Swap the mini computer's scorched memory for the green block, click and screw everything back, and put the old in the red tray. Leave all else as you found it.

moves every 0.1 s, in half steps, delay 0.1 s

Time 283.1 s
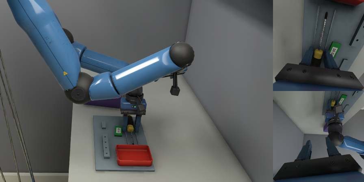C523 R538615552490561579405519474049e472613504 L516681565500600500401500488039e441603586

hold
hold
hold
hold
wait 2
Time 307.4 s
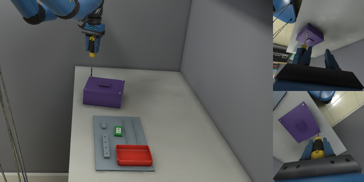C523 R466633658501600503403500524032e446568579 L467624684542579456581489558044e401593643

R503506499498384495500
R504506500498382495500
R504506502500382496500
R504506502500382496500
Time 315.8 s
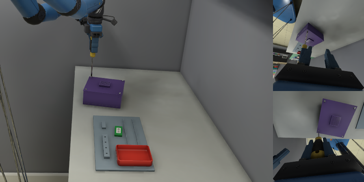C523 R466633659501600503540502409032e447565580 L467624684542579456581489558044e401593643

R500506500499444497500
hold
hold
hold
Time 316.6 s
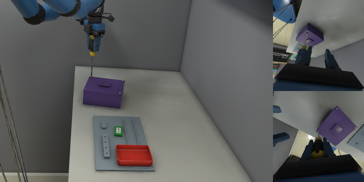C523 R466631659501600503571501430032e446566580 L467624684542579456581489558044e402593643

R510488491503610503500
R514494493503614503500
R518498493505614504500
R520500494505614504500
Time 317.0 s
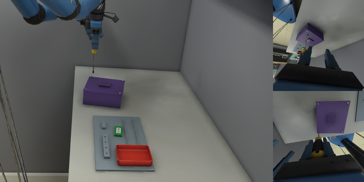C523 R468628658502600504502504400032e447569578 L467624684542579456581489558044e402593643

R525500493505614504500
R527498492505614504500
R529500493506614507500
R531500494506614507500
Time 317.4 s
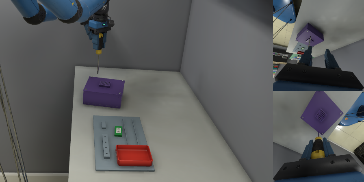C523 R474628656503600506425506434032e449571576 L467624684542579456581489558044e402593643

R532500492506614507500
R533498495506614507500
R535500495506614507500
R535498495508614508500
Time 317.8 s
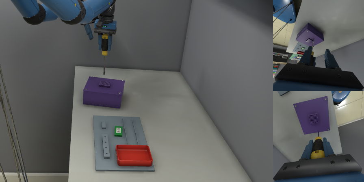C523 R481628655504600508401502515032e452571575 L467624684542579456581489558044e401593643

R534498497508614508500
R534498497507614509500
R534498497509614510500
R532500496509614510500
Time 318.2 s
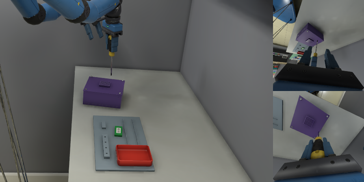C523 R489628654505599509448495585032e456569575 L467624684542579456581489558044e401593643

R532500496509614510500
R529498497509614510500
R526498500509612510500
R524498500508612512500
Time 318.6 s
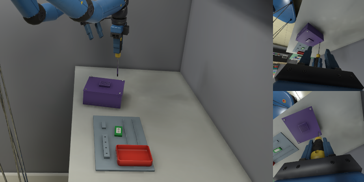C523 R496629654505599511531488594032e460567574 L467624684542579456581489558044e401593643

R520500498510614513500
R517498496510614513500
R512498497510614513500
R508498497510606513500
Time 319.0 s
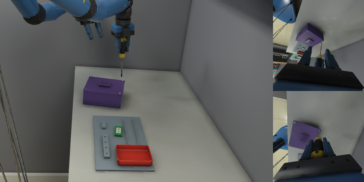C523 R500629654506599513592490537032e462566574 L467624684542579456581489558044e401593643

R503500497506564507500
R501500498502522501500
R498498499500504500500
hold
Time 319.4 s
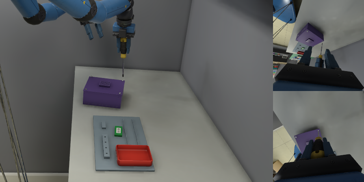C523 R502629653507599514599494487032e462567573 L467624684542579456581489558044e402593643

R500498500
hold
hold
hold
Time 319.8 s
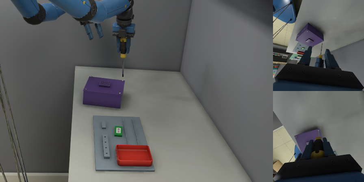C523 R502628653507599514599495486032e462567574 L467624684542579456581489558044e401593643

R501512503499500502500
R502526505
R502528505497500501500
R502522505498492499500
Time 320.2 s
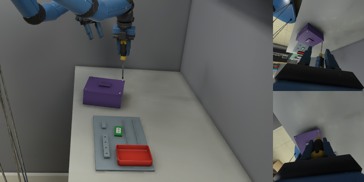C523 R502632654506599513599496486032e463564575 L467624684542579456581489558044e402593643

R498510504499452493500
R498506499496416489500
R498506499497436492500
R500506500499474497500
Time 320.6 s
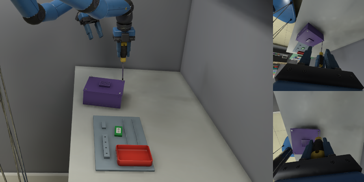C523 R502634654506599513596491525032e464560577 L467624684542579456581489558044e402593643

hold
hold
R498508499499452493500
R497508497497404486500
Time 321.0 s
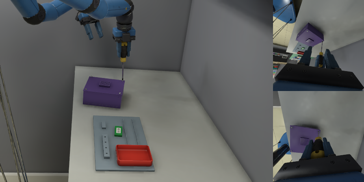C523 R502634654506599513593490535032e464560577 L467624684542579456581489558044e401593643

R497508497496386483500
R497508497494384484500
R499508497492384483500
R499508497492384483500
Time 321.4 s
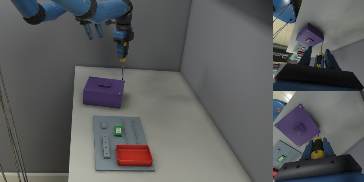C523 R501634654507599514534485593032e462565575 L467624684542579456581489558044e401593643

R501508498492384483500
R502508496492384483500
R502508496492384483500
R503508497492384483500
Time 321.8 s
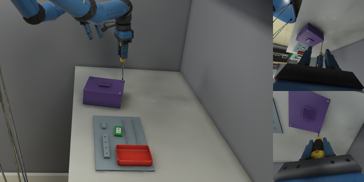C523 R501634653507599514449492586032e462566574 L467624684542579456581489558044e401593643

R503506497492384483500
R503506497492384483500
R504506500492384483500
R504506500492384483500
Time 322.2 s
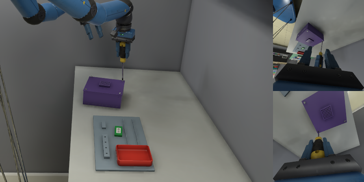C523 R502634653507599514401504516032e462567573 L467624684542579456581489558044e401593643

R504506502493384482500
R504506502493384482500
R504506502493384482500
R503506503492384483500
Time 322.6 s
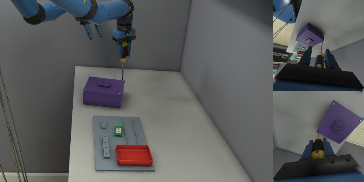C523 R502634653507599514426514435032e463566574 L467624684542579456581489558044e401593643

R503506503492384483500
R503506503493384482500
R501506503493384482500
R500506504493384482500
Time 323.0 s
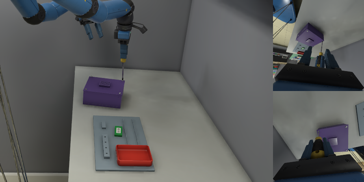C523 R502634653506599514504514401032e463564575 L467624684542579456581489558044e401593643

R500506504493384482500
R498504504494394484500
R500496500497438492500
R501488498501492498500
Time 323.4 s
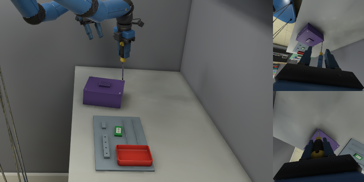C523 R502633654507599514574504433032e463564575 L467624684542579456581489558044e401593643

R501486498504550506500
R500492496505592513500
R498496495509608515500
R500498496509610515500
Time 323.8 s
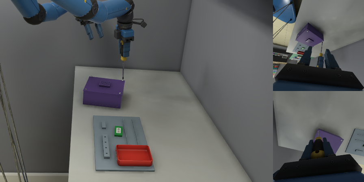C523 R503632653507599514537510408032e463566574 L467624684542579456581489558044e402593643

R500500496508610517500
R499498497508610517500
R497500497506610516500
R497500497506612516500
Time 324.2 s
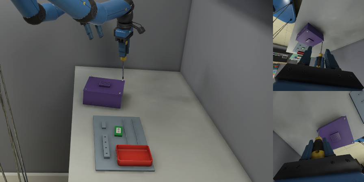C523 R502632653507599514455516412032e463568573 L467624684542579456581489558044e401593643

R496500498508612517500
R496500498509612515500
R496498498509612515500
R496498498508610517500
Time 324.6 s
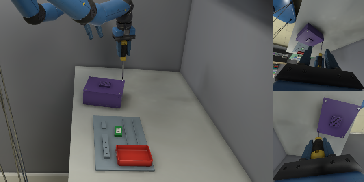C523 R502632652507599514403511477032e462568573 L467624684542579456581489558044e402593643

R498500499508610517500
R498500499508612517500
R497500501508612517500
R497498503508612517500
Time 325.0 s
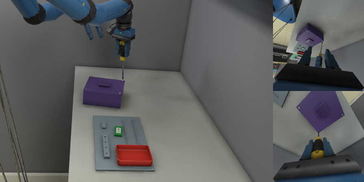C523 R501632652507599514418497558032e462569572 L467624684542579456581489558044e401593643

R497498503509612515500
R499498502509612515500
R499498502508610517500
R501498503508610517500
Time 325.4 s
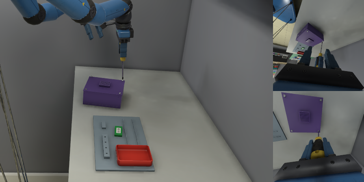C523 R501632653507599514490487599032e462568573 L467624684542579456581489558044e402593643

R501498503508612517500
R501500503507606514500
R501508503505570509500
R501516503503524503500
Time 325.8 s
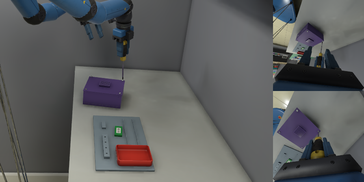C523 R501632654507599514564485576032e462567574 L467624684542579456581489558044e402593643

R500512500498462495500
R498506499495412487500
R499508497492390483500
R501506498492384483500
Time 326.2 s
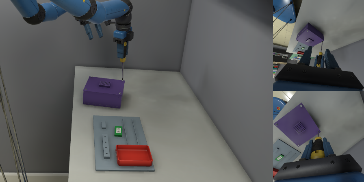C523 R501634654507599514531484594032e462566574 L467624684542579456581489558044e401593643

R502506496492384483500
R502506496492384483500
R502506496492384483500
R503506497492384483500
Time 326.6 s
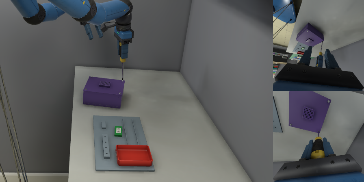C523 R501634653507599514447492585032e462567573 L467624684542579456581489558044e401593643

R503506499492384483500
R503506499492384483500
R504506500493384482500
R504506500492384483500
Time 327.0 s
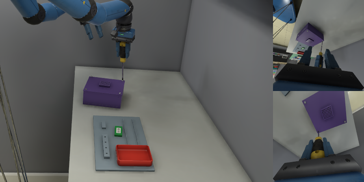C523 R502634653507599514401505515032e462567573 L467624684542579456581489558044e402593643

R504506502492384483500
R504506502493384482500
R504506502493384482500
R503506503493384482500
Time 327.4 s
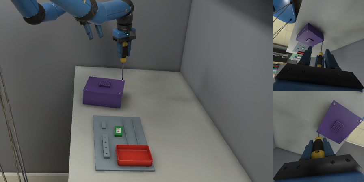C523 R502634653507599514426514434032e463566574 L467624684542579456581489558044e401593643

R503506503493384482500
R503506503493384482500
R500506504493384482500
R500506504493384482500
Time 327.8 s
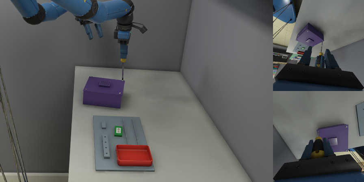C523 R502633653507599514504514401032e463565574 L467624684542579456581489558044e401593643

R500506504492384483500
R500506504492392483500
R499506502496432489500
R502506501500474496500
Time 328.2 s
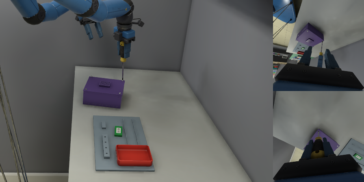C523 R502633654507599514575504433032e463563575 L467624684542579456581489558044e401593643

R502506501
hold
hold
R500496500500504500500
R501488498502516501500
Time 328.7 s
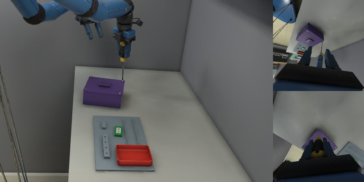C523 R502633654507599514578504437032e463564575 L467624684542579456581489558044e402593643

R499488497506554507500
R500492496507592514500
R501496494506608516500
R500498496506610516500
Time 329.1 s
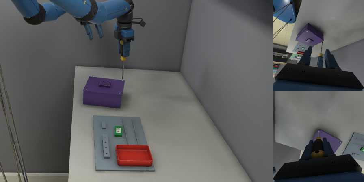C523 R502632654507599514547510412032e463566574 L467624684542579456581489558044e402593643

R499500497509610515500
R499500497509612515500
R497500497508612517500
R497498497508610517500
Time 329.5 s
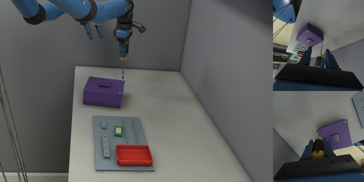C523 R502632653507599514465516408032e462568573 L467624684542579456581489558044e402593643

R497500497508610517500
R496500498508612517500
R496498498508612517500
R496498498506610516500
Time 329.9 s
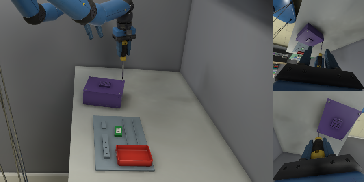C523 R502632652507599514406511467032e462568572 L467624684542579456581489558044e402593643

R498500499506610516500
R497500501509612515500
R497498503509612515500
R497498501508610517500
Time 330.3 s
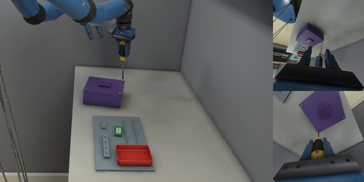C523 R501632652507599514413499549032e462569572 L467624684542579456581489558044e401593643

R497498501508610517500
R499498502509612515500
R498498504509612515500
R499498502508612517500
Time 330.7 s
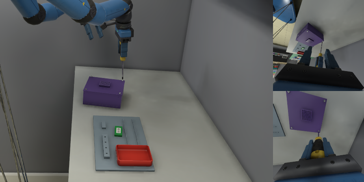C523 R501632653507599514479488597032e462568573 L467624684542579456581489558044e401593643

R501498503508612517500
R503500503509604515500
R501510503505570509500
R501518503501524503500
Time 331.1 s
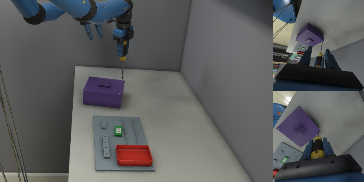C523 R501632654507599514558484580032e462567574 L467624684542579456581489558044e401593643

R500512500498462495500
R499506497495412487500
R499506497494390484500
R501506498492384483500
